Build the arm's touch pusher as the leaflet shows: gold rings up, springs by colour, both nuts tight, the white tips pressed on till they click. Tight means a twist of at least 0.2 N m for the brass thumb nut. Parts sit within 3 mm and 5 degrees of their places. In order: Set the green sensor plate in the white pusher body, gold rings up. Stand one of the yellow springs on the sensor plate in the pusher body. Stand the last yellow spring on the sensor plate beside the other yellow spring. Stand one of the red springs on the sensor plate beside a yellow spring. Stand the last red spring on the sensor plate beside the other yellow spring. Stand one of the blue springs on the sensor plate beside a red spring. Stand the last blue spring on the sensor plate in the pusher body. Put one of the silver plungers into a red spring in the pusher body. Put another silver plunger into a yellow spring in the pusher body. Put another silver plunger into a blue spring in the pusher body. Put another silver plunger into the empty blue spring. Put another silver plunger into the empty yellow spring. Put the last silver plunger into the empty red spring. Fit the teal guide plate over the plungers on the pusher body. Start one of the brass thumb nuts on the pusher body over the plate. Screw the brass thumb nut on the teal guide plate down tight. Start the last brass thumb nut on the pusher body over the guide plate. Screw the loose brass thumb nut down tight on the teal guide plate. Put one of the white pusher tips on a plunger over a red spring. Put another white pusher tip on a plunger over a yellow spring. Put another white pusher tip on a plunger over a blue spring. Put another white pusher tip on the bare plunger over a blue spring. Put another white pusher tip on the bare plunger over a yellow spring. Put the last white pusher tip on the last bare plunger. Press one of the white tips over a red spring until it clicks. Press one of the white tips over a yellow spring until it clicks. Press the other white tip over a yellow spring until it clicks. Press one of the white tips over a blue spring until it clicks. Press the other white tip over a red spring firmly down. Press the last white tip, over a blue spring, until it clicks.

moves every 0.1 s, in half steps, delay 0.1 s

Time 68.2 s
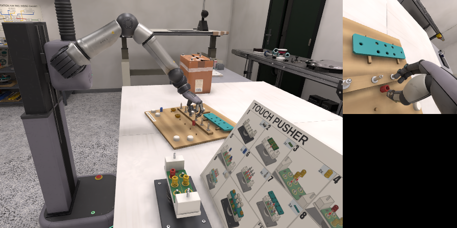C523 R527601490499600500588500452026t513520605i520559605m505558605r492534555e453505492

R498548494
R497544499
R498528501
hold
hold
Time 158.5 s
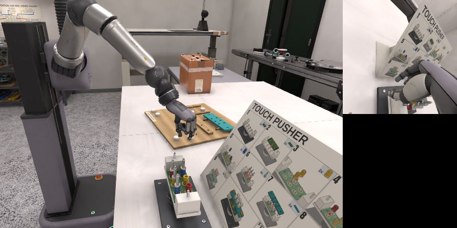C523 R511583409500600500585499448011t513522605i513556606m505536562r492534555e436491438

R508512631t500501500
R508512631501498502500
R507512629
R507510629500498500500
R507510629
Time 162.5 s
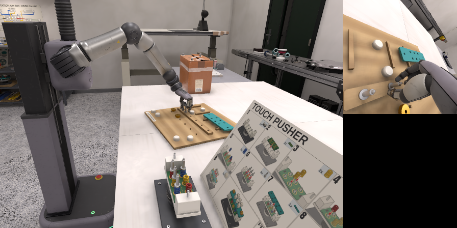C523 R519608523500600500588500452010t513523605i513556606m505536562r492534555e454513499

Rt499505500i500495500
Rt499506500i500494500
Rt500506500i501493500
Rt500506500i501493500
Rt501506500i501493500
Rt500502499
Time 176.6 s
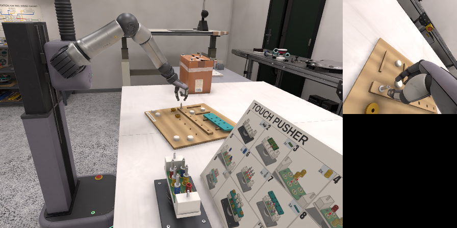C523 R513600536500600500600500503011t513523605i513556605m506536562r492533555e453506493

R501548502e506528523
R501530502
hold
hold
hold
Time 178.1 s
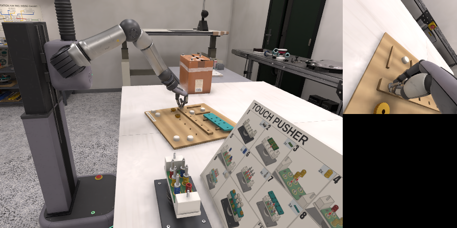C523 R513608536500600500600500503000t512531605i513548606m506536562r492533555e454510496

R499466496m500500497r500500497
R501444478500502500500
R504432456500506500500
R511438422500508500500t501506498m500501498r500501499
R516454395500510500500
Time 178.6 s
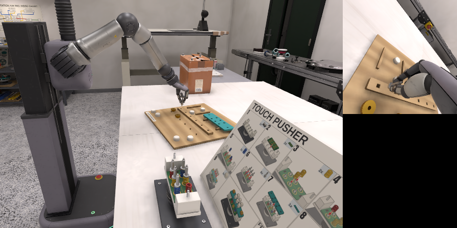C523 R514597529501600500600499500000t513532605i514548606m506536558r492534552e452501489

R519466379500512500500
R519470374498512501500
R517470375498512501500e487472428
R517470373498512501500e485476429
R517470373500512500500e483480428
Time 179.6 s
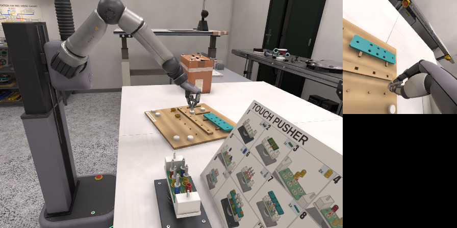C523 R523584472500600500598500481000t513532605i514548606m506537557r492534551e446492454

R503474372500512500500
R501476372500512500500e469508424
R497476372498512501500
R495478372498512501500
R491478372497512499500
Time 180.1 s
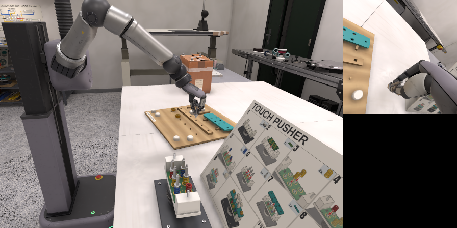C523 R524578442500600500596500472000t513532605i514548606m506537557r492534551e439494436

R489480372499514498500
R486482371500514500500
R484482372500512500500
R480484371498512501500e462534446
R476484373498512501500e464534453
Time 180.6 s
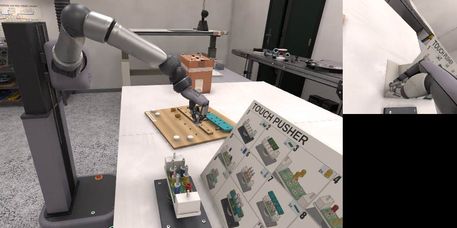C523 R521575413500600500593500463000t513532605i514548606m506537557r492534551e429502420

R474484373498514501500e468536458
R474486373500514500500e473542459
R474486373500512500500e478544463
R474488373500512500500
R475488375497512499500
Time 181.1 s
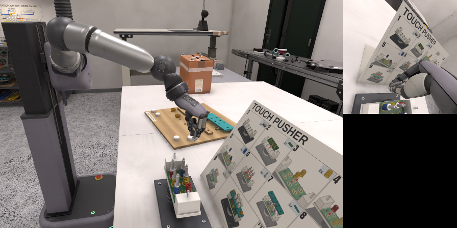C523 R516572384500600501589500454000t513532605i514548606m506537557r492534551e424511411

R476498379497512499500
R478528397498510501500
R483558421498508501500
R490570455498506501500
R495562480
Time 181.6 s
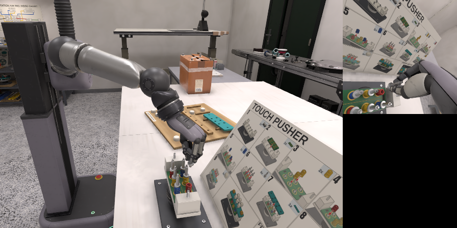C523 R512580362500600500585500448000t513532605i514548606m506537557r492534551e426523408

R499538496
R499516503
hold
hold
hold
hold
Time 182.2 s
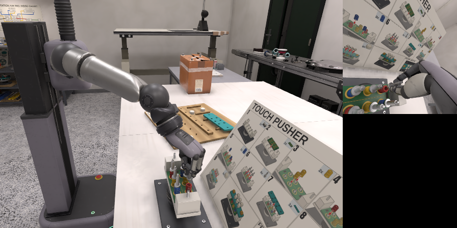C523 R512585361500600500585500447000t513532605i514548606m506537557r492534551e427525408

hold
R499498504
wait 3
R497506503
R496516501
R497522499
R498522501
R498516501
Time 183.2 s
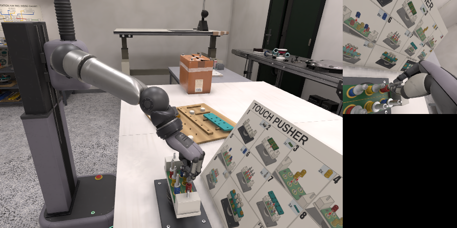C523 R512587361500600500585500447000t513532605i514548606m506537557r492534551e428527408

hold
hold
hold
Rt501504499i501495498
Rt500501500i500498500
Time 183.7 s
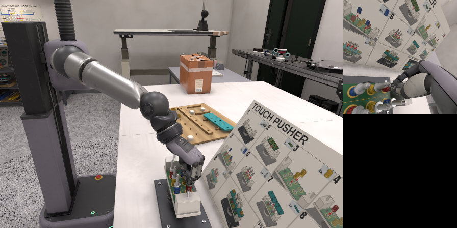C523 R512589361500600500585500447000t513532605i514547606m506537557r492534551e428527408

Rt500499500i500501500
Rt500498500i500502500
Rt500497500i500503499
Rt500496500i499506500
Rt500493500i499509499m500500502r500500502
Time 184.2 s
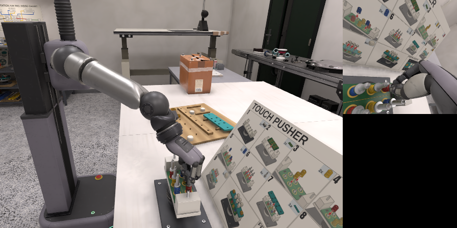C523 R512589361500600500585500447001t512529605i514549606m506537557r492534551e428527408

Ri499507499m500499503r500499503
Rt500496499i499504499m500499503
Rm500499503r500500502
Rm500500502
Rr500500501
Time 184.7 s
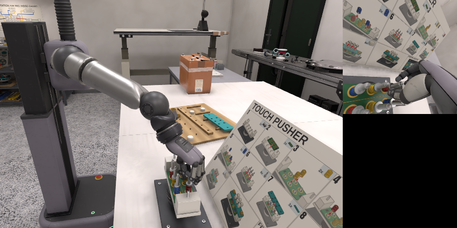C523 R512589361500600500585500447011t512523604i512556605m506536562r492534555e428527408

R499492503i500499500
R499470503
R499446503m500500501
R497438503e492476503
R497444503
R497464503
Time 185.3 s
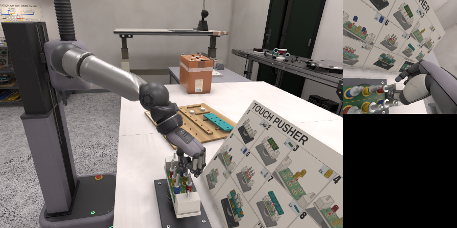C523 R512581361500600500585500447010t512523604i512556605m506536562r492534555e427523408

R499482503
hold
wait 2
Rt500499501i500502501
Rt500492502i500510502m499501510
Rt500481502i503521502m498511528
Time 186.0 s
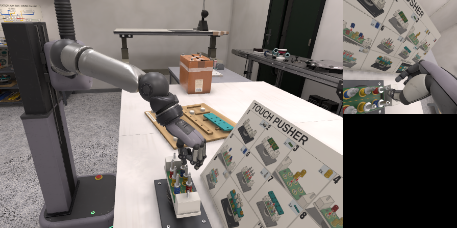C523 R512578361500600500585500447012t512522605i512557606m506536563r492534555e426523409

Rt500473499i506527499m497537539
Rt500475497i506522497m500548531
Ri505513497m502536515
Rm502521501
Rm501510499
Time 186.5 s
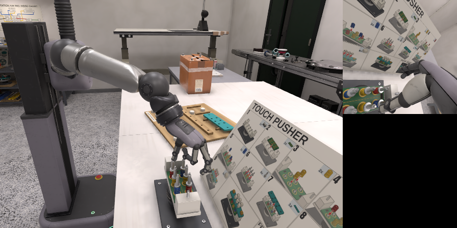C523 R512578361500600500585500447081t512491604i519588605m505582606r492534555e426523409

hold
hold
R499480503
R499464503
R499456503
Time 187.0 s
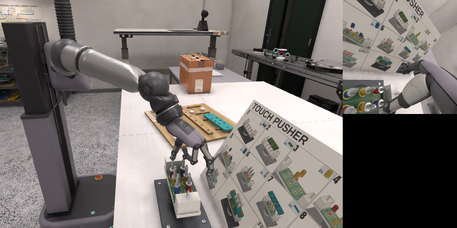C523 R512577361500600500585500447081t512490603i520589604m505590605r492534555e426522409

R497460503
hold
R499488503
hold
hold
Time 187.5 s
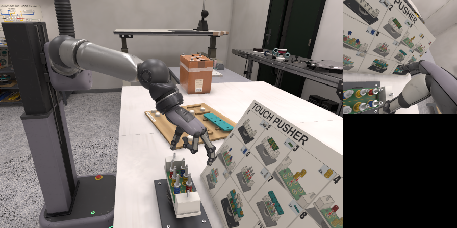C523 R512571361500600500585500447081t512490603i520589604m505590605r492534555e426520409

hold
B501501500
B504509500
B509523499
B515536499
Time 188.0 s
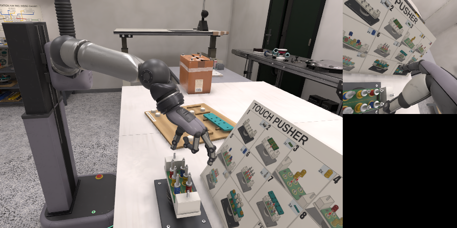C523 R513571367500600500585500447081t512490603i520589604m505590605r492534555e427520414

B518541499
B516538500
B511527500
B505512500
hold
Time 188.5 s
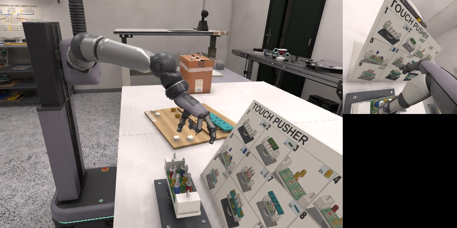C523 R516570384500600499585500447081t512490603i520589604m505590605r492534555e431520431

hold
hold
hold
hold
hold
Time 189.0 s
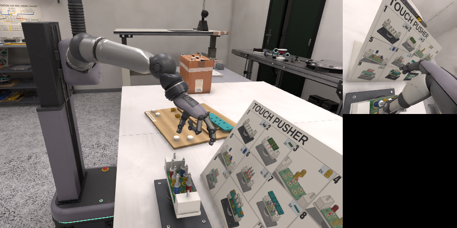C523 R516570383500600500585500447081t512490603i520589604m505590605r492534555e430520431

hold
R511498536
R524498572
R537496604
R541498615
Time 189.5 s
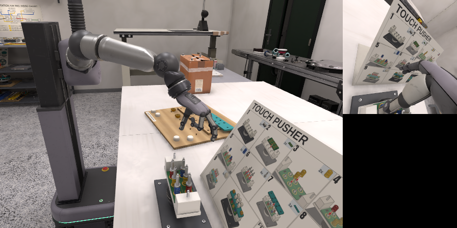C523 R520571393500600499585500447081t512490603i520589604m505590605r492534555e430516432

R543498621e526450537
R544498622e533450545
R542500623
R542500623
R542498617
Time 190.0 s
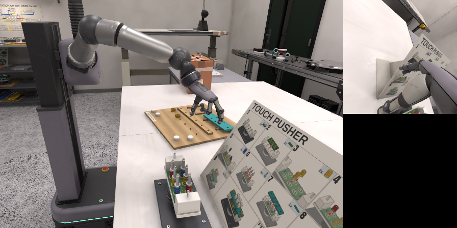C523 R529571420500600499585500447081t512490603i520589604m505590605r492534555e438505443

R538498607
R532498589
R522500568
R513498542
hold
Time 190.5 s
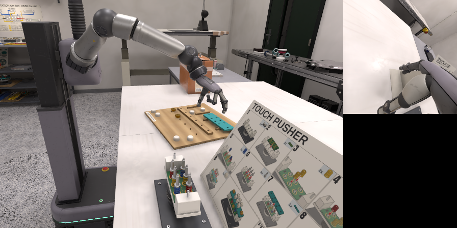C523 R536571438500600499585500447081t512490603i520589604m505590605r492534555e445502452

hold
hold
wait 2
R497498499
hold
R497496499
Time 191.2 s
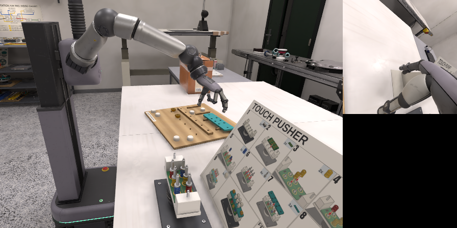C523 R536571439500600500585500447081t512490603i520589604m505590605r492534555e445502452

hold
hold
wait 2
R501498502499500498500
R508496504498498494500
R517494507497496491500
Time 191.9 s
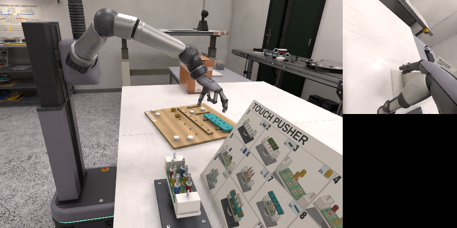C523 R536570438501600499585499447081t512490603i520589604m505590605r492534555e445502452

R527488511495492485500
R538484516493488479500e510508503
R547480524493486475500e508512499
R554478532494482470500e510516499
R560474544494476466500e513516500
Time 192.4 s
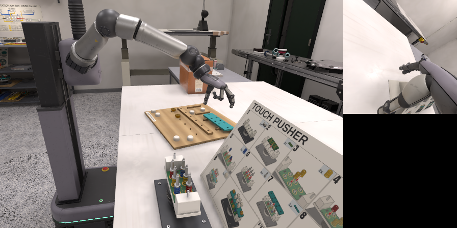C523 R545568442515599496587485454081t512490603i520589604m505590605r492534555e447503453

R561470559495470463500e513516502
R560466574499464462500e515518501
R557466588502458463500
R552462598503454467500
R546462607504452469500e522520509
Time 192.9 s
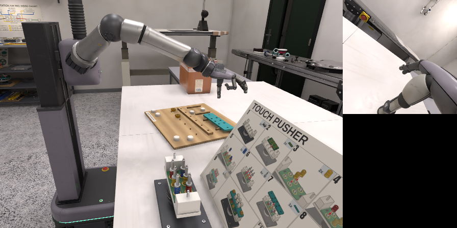C523 R559561457542591502589460478081t512490603i520589604m505590605r492534555e450507454

R537466614504450475500e524520513
R525474618504448482500
R512486617503446490500e523528511
R499498611501448497500e521528512
R486514603498450507500e521528512
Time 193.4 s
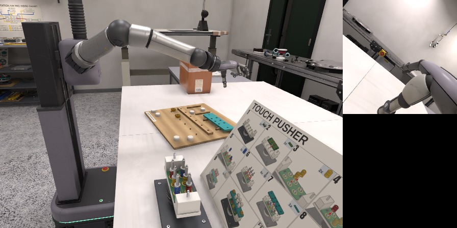C523 R566555483550583524584447511081t512490603i520589604m505590605r492534555e455512457

R477526589494454513500e521528512
R473536573490460519500e519528510
R471546555487468524500e519530510
R469552539482476528500e517528511
R470554523479482531500e517530511
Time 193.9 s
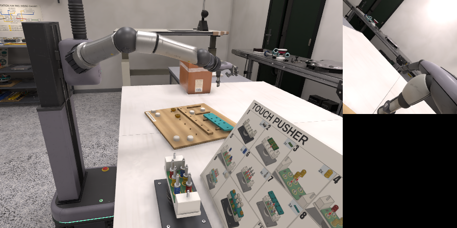C523 R561563501529590531582459540081t512490603i520589604m505590605r492534555e460518460

R475552507477490530500e515526512
R479552495476496528500e515526512
R482548485475502526500e512524510
R486542479476506521500e510520509
R489534476477510519500e507516508
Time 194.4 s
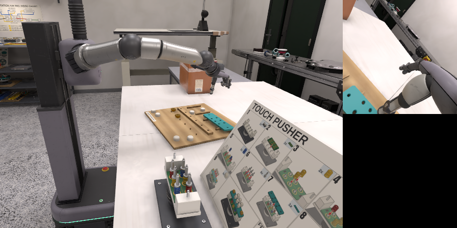C523 R555575500507599515586486550081t512490603i520589604m505590605r492534555e463523462

R496526476479512514500e507516508
R503516480484514508500e508512510
R510510486486514503500e508512512
R510504492492510501500
R507502495494508500500
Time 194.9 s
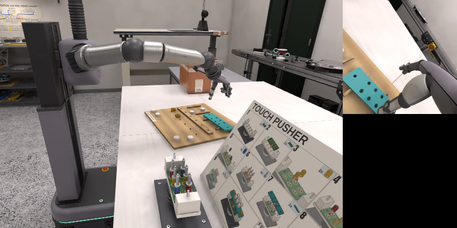C523 R556580495500600502591500542081t512490603i520589604m505590605r492534555e464526465

hold
hold
hold
R499526503t500509501i500494501m500494500
R499558503i500488501m500488500
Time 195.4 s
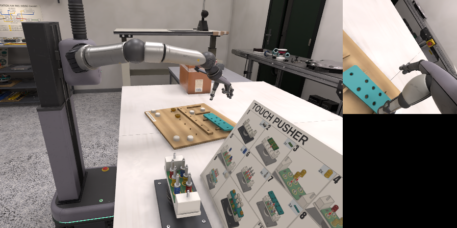C523 R557581494500600500592500540081t512490603i520589604m505589605r492534555e465527465

R496580501t500508501
R498582501t500504500i500499499m500495500
R496570501t500501500i500502499m501500500
R497554503t500506500i500500501m500498500r500500499
R496532501t500501500i500498500m500499500r500500501
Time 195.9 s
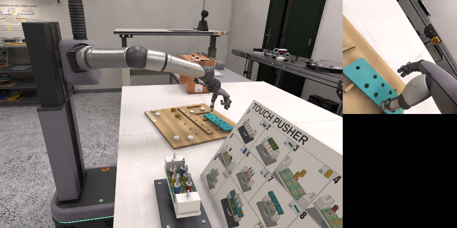C523 R556597495499600500592501540067t512500604i520580605m506579605r492534555e466534467

Rt500505500m500498500r500500499
Rt500499500m500500499r500500501
Rm500501500
Rm500501500
R499500503
R499520503t500499500
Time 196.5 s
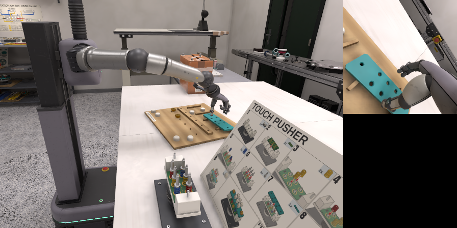C523 R556601495500600500592500540064t512502604i520578605m505578605r492534556e467535467

R499540503501498497500
R499552503
R499548503
R499530503
hold
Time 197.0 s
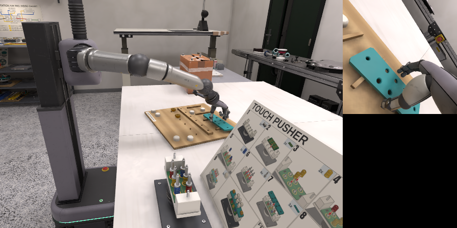C523 R556610495500600500591499541064t512501605i520578605m505578605r492534556e467541469

R498500501500500500500
hold
hold
Rt500504500i500496500m500496500
Rt500505500m500495500
Rt500505500i500495500m500495500
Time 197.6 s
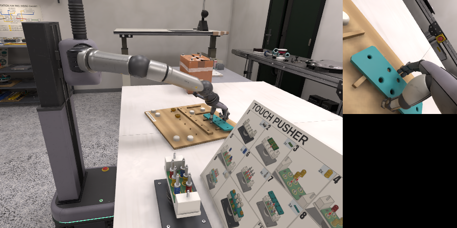C523 R556610495500600501591500541058t512504605i520575605m505575605r492534556e467542469

Rt500505500i500495500m500495500
Rt500499500i500495500m500495500
Rt500499500i500499500m500498500
Rt500507500i500498500m500498500r500500499
Rt501516499i500496500m500496499r500500497
R498492501t501520498i499493500m500493499
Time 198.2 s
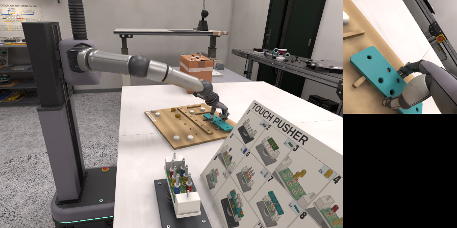C523 R556610495500600500591500541052t512506604i520571605m505571605r492534555e467542469

R498468501i499492500r500500497e498486488
R498438501t501518498i499490499m500490498r500500498e493472481
R498416501r500500498e491460480
R499410503r500500498e493456487
R499422503r500500498
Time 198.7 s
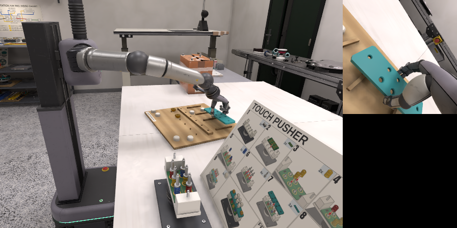C523 R557598495501600501591499540051t513508604i520571605m506571605r492534551e466535466

R497440503
R496464501r500501498
hold
hold
Rr500501499
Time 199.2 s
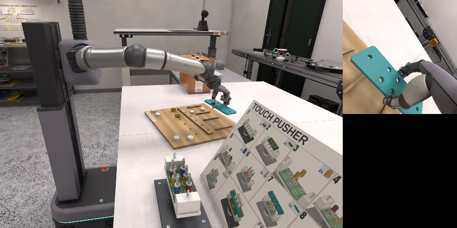C523 R556591495500600501591500541051t513508604i520571605m506571605r492535548e465531465

hold
B499500500
B493500501
B485500502
B483500501
B490499500
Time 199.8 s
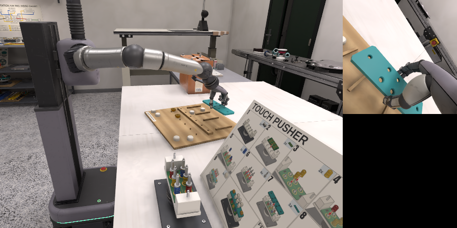C523 R551590494500600501591499541051t513508604i520571605m506571605r492535548e461531464

B497491500
B499477500
B498463500
B496452500
B495446500
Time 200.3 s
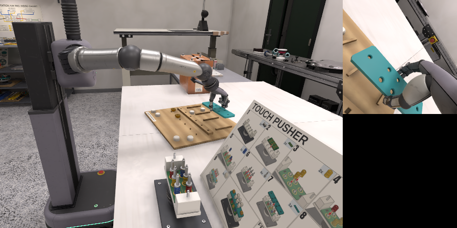C523 R553591480500600500591500541051t513508604i520571605m506571605r492535548e462531450

B495446500
B495451500
B496461500
B498475500
hold
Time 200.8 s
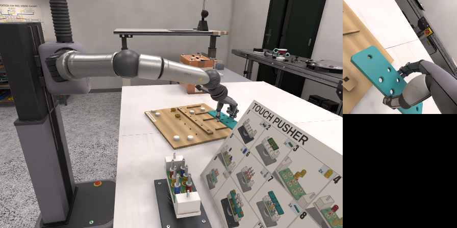C523 R555591455500600501591499541051t513508604i520571605m506571605r492535548e464531426

hold
hold
hold
hold
hold
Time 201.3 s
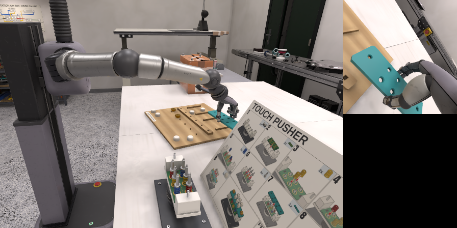C523 R555591456500600501591500541051t513508604i520571605m506571605r492535548e464531426

hold
R494492500
R480476490
R458458477500502500500
R429456461500506500500
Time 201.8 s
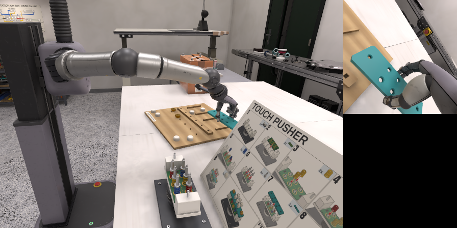C523 R552588454500600500591499541051t513508604i520571605m506571605r492535548e462528422

R405468449500506500500
R390480441500506500500e413470397
R385486439501506502500
R386486436501508502500
R389486433501508502500
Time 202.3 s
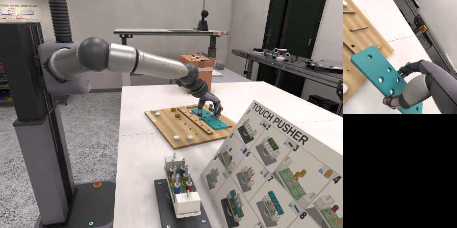C523 R530583441501600500593499536051t513507604i520571605m506571605r492535548e443521400

R397486424499508503500
R406488414499508503500
R421490403499508503500
R433492394501508502500
R449492386498508501500
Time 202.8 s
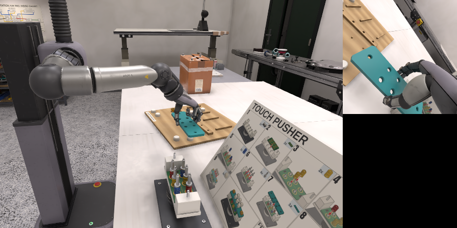C523 R510580421501600501596499529051t513507604i520571605m506571605r492535548e419542385

R464492379498508501500
R479492374499508503500
R488492371499508503500
R496492370499508503500
R499494371e503480497
